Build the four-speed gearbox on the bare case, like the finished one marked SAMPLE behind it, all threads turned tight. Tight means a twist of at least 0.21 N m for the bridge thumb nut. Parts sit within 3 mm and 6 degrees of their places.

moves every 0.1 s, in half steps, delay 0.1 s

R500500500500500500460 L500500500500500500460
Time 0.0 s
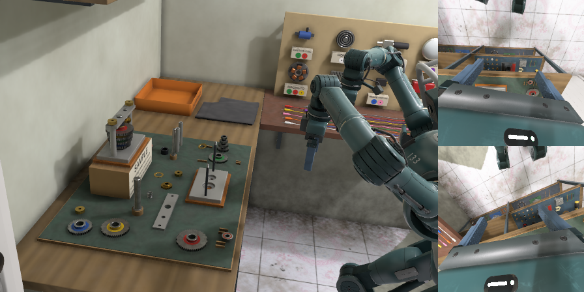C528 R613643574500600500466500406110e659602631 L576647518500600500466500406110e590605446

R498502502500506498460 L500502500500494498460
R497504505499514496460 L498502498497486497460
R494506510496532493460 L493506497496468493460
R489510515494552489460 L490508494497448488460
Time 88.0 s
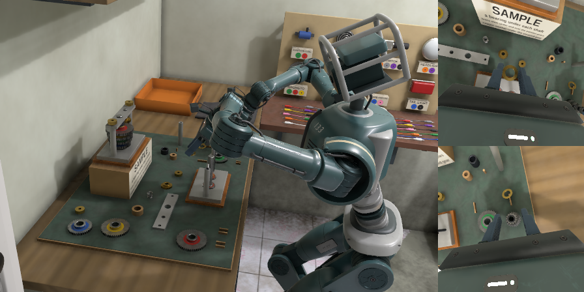C528 R518683631444583508515500599043e605630676 L490668561444583509515500599032e516614482

L566478467
L548508477
L524524489
L507524496
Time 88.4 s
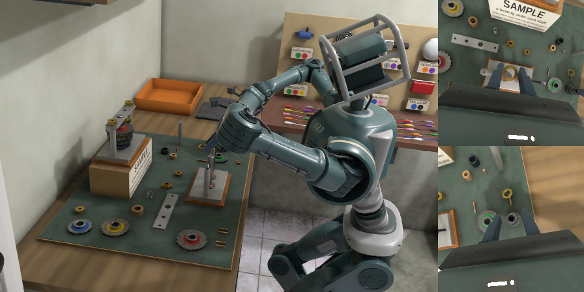C528 R519683631444583508515500599043e605630676 L503662554444583508515500599032e519609477

hold
hold
hold
hold
hold
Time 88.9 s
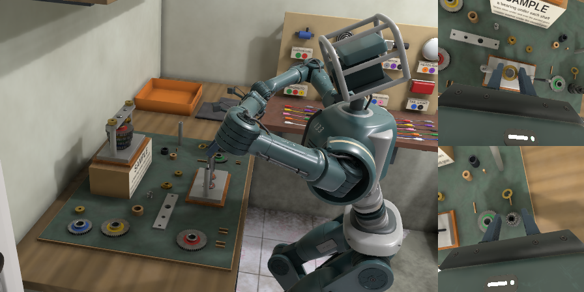C528 R519683631444583508515500599043e605630676 L504665554445583508514500599032e518610477

L498506500499500488500
L498510500497500476500
L498512500496500472500
L498510500496500474500
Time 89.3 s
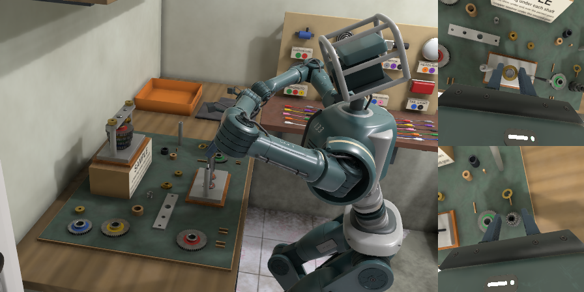C528 R518683631444583508515500599043e605630676 L504666554454588507515500599032e518611476

L500508500498500482500
L502504498
L504502499
L506500499500500502500
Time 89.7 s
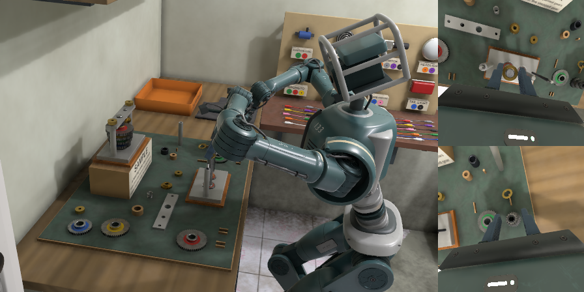C528 R518683631444583508515500599043e605630676 L504667554463593506515500599032e517614476

L506502499500500510500
L504502499502500518500
L500502502503500522500
L498500500503500522500
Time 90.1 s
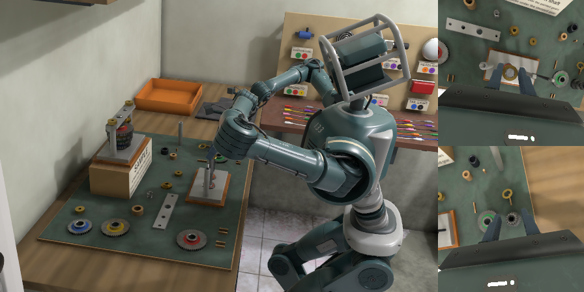C528 R519683631444583508515500599043e605630676 L505668554455589507514500599032e517613476

L498502500502500518500
L498502500503500514500
L498504500
L500502500500500502500
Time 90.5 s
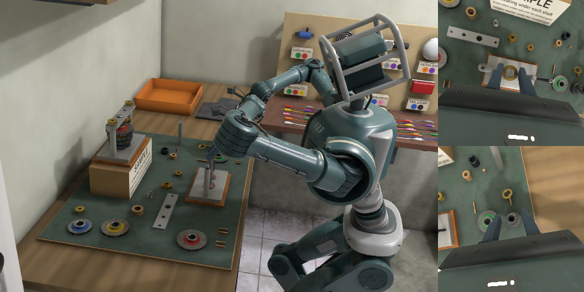C528 R519683631444583508515500599043e605630676 L504668554445583508515500599032e517612477

L500502500
hold
hold
R500510500500500500495 L500510500e500498502
R498524498 L500524500
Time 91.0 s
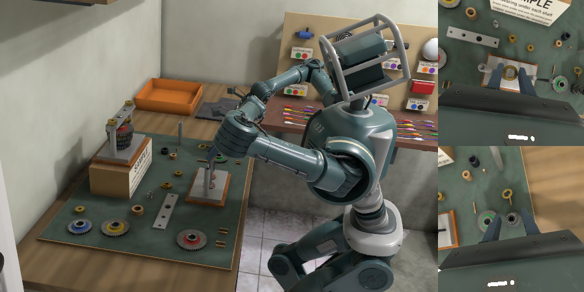C528 R518683631444583508515500599043e605630676 L504669554445583508514500599032e517612477

R498538498 L500544500
R497546497 L500560500
R499542496 L502568500
R500530498 L502568500
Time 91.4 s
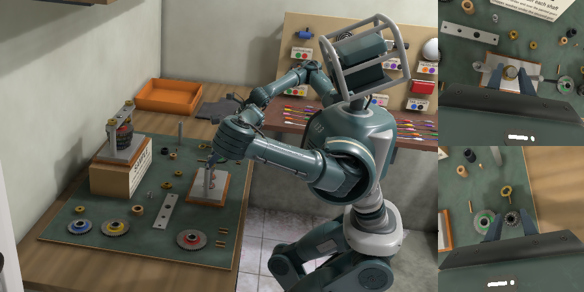C528 R518690631444583508515500599038e603632676 L504677554445583508514500599032e516616478

R500516500 L500562500e490526512
R500506500500500498462 L500554500
L500538500
L502522500
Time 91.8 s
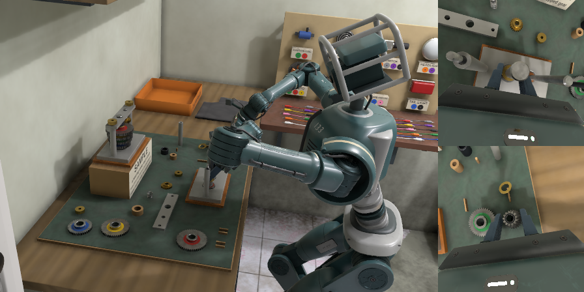C528 R518695631445583508515500599038e602634676 L504690554445583508514500599032e513622481

L500508500
L500502500500500500510
L500500500500500500508
hold
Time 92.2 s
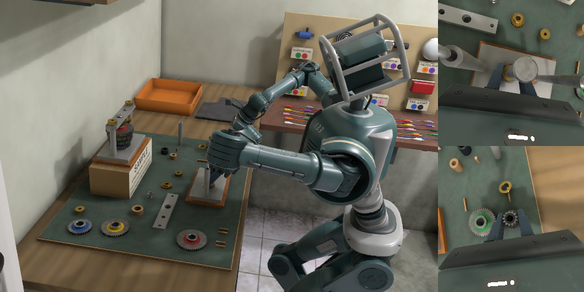C528 R518695631445583508515500599029e602634676 L504693554445583508514500599036e513624482

hold
R500498500 L500496500
R500488500 L500486500
R500472498 L500470500
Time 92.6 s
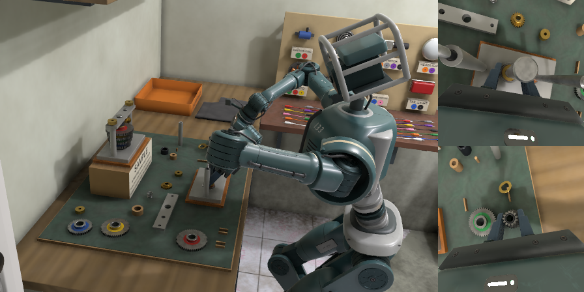C528 R518695631445583508515500599029e602634676 L504693554445583508514500599040e513624482

R498448492e502476498 L500442500
R497424484e497466495 L500414498
R495412468e481460488 L495394495
R491412449e466454483 L486390491
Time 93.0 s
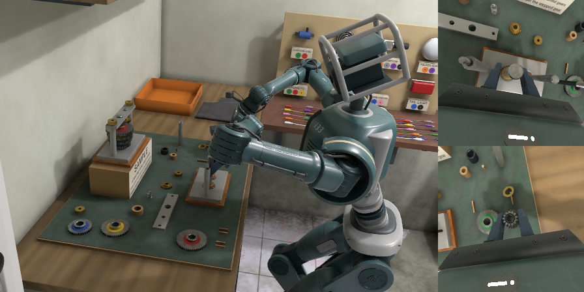C528 R518685629445583508515500599029e602629675 L504681554445583508514500599040e515618479

R486422429e445450471 L465400479
R483436416e432450462 L441418464500500500505
R481448406e427450455 L419448450
R481454404e424450445 L407480441
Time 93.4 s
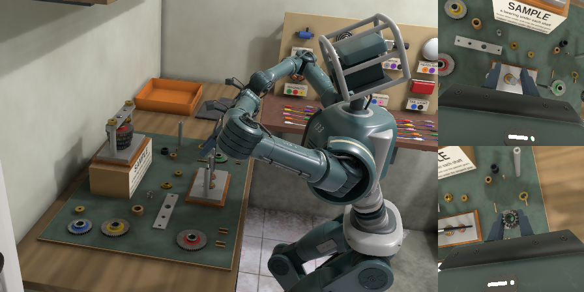C528 R515669616445583508515500599029e592619670 L497661550445583508515500599045e520610470

R483458403e429454440 L402504438
R483458403e434456433 L402514438
R484458401e439458427 L402520438
R485458403e444460424 L402518438
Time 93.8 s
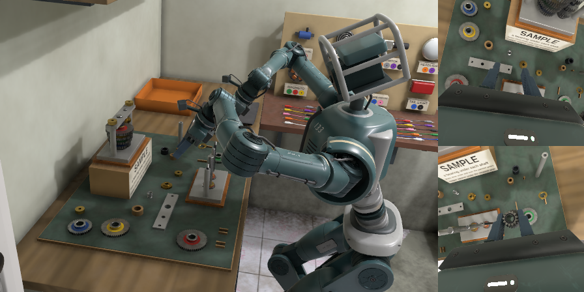C528 R512660596445583509515500599029e576610657 L478659537445583509515499599045e522615459

R485460403e450464421 L404518437
R483464405498500502500e454470420 L402518438
R487494421e461484433 L402520438
R489524441 L402518438
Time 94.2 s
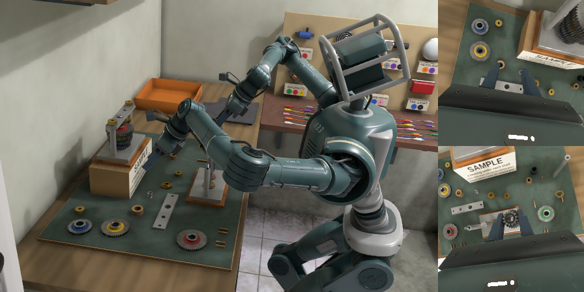C528 R508652576445583509515500599029e565602640 L457663524445583509515499599045e523621453

R495536468 L403518440
R497528488 L403518442
R502516498 L403520442
L405526443
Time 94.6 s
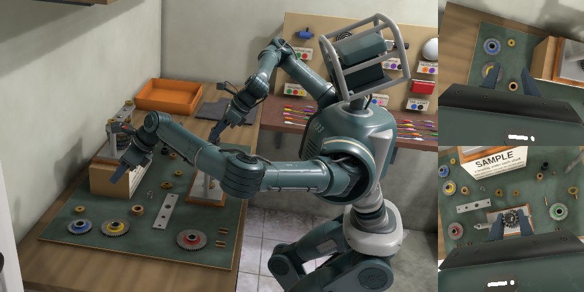C528 R507657567445583509515500599029e560603633 L436667511445583509515499599045e521625455

L415546447498500500500
L427566455
L448584470
L470588486500500502500
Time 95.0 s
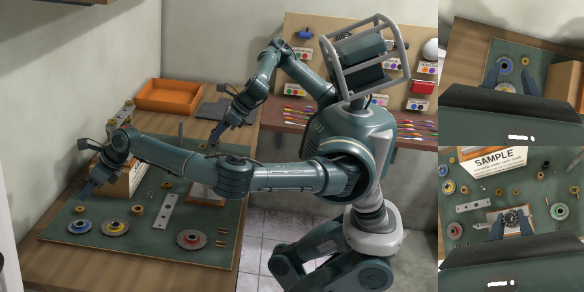C528 R507658567445583508515500599029e560603633 L418676499445583508515500599045e516632462

L489570496
L498544500
L500520502
hold
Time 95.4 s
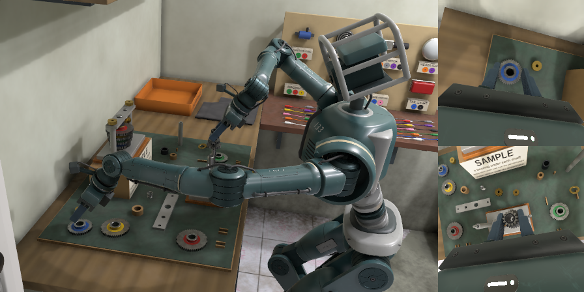C528 R507658567445583508515500599029e560603633 L414691497445583508515500599045e514639465

hold
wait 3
R500502502
R498506502
R498508502
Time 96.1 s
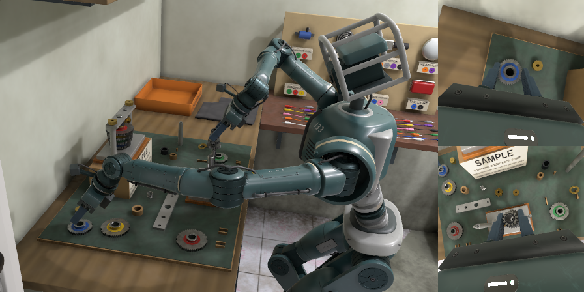C528 R507658567445583508515500599029e560603633 L414692497445583508515500599045e514640465

R500508502
R500506502
R500506500
R500508500
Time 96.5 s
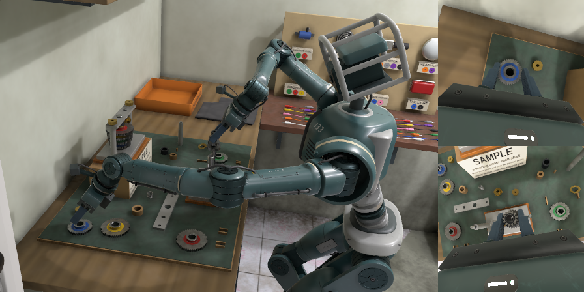C528 R507660568445583509515500599029e559604634 L414692497445583508515500599045e514640465

R500508500
R500504500
hold
hold
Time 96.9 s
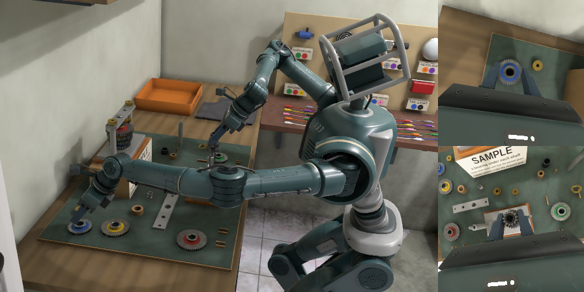C528 R506661568445583509515500599029e559605634 L414692497445583508515500599045e514640465

R502510500 L498512500500500500496
R502524500 L498526502
R500542500 L499534504
R500556500 L498530502
R500564500 L498522500
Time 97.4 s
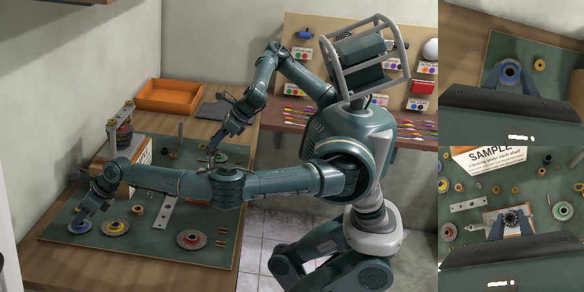C528 R506666568445583509515500599029e558607634 L414696498445583508515500599041e514642466

R500566500e484526493 L498514500500500500460
R502560500e486524493 L500506500500500500460
R502552500e488522492 L502502500500500500467
R500536500
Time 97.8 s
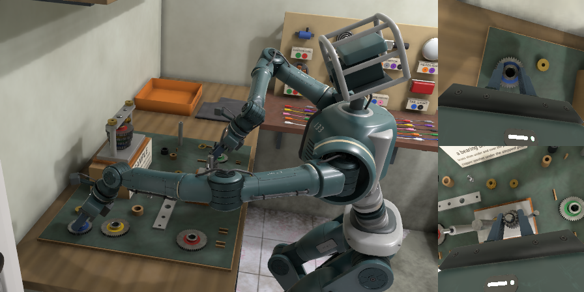C528 R506680568445583509515500599029e554613632 L414699498445583508514500599031e514643467

R500520500
hold
R500502500500500500510 L500500500
R500500500500500500506 L502486502
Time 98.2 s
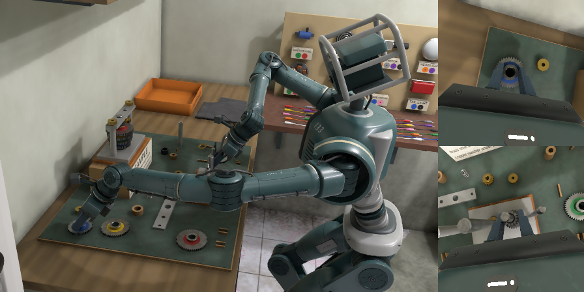C528 R506685568445583509516500599029e553615632 L414699498445583508514500599031e514643467

R502498500 L507468505
R508490498 L524450517e509464475
R516478499 L550442532e516454460
R528456496 L573446545e524456450
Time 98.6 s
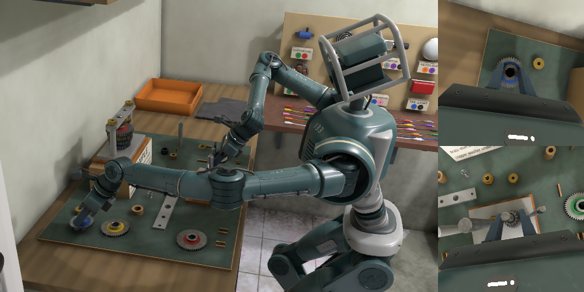C528 R507685568445583509516500599035e553615632 L416694499445583508514500599031e515640465

R542436495 L587452552e521462456
R553422501 L593458557e521466465
R556422514500500500511 L593458559e517468476
R545446545 L591456560
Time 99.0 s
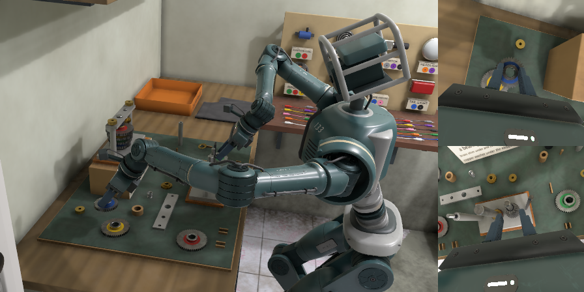C528 R515673567445583508515500599035e557608634 L433684509445583508514500599031e519632455

R527478576 L593456559
R506516593 L591456560
R489540597 L593458559502500500500
R480554595502500500500e544546568 L593458559
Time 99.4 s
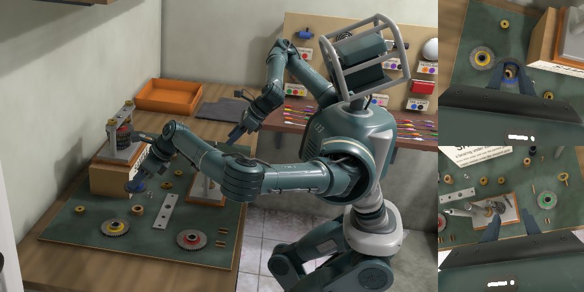C528 R521667580444583508515501599046e568607647 L452676521445583508514500599031e521626453

R477556591e546544561 L591456560
R479556591e549546557 L591456560
R479556591e550548552 L593456559
R482558578e542544542 L593458561
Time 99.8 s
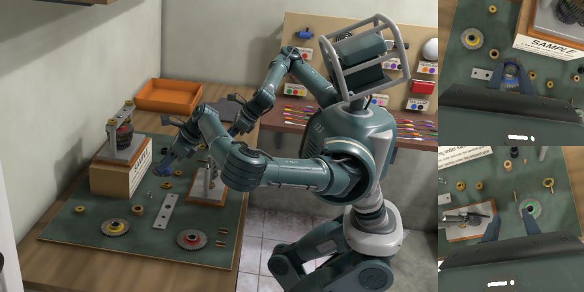C528 R517678600445583508515500599046e578617661 L471667533445583508514500599031e521620456

R486558558e526536525 L593458561
R493548532e508528510 L593458559
R498534511 L590462556
R500518500 L581488550e498466558
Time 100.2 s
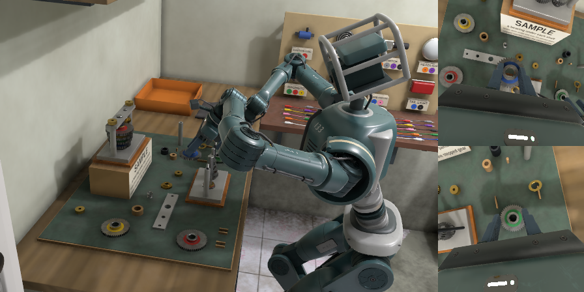C528 R514690612445583508515500599046e584624667 L491659545445583508515500599031e520612466

L566520541e495482552
L538534524
L514532509
L502518502
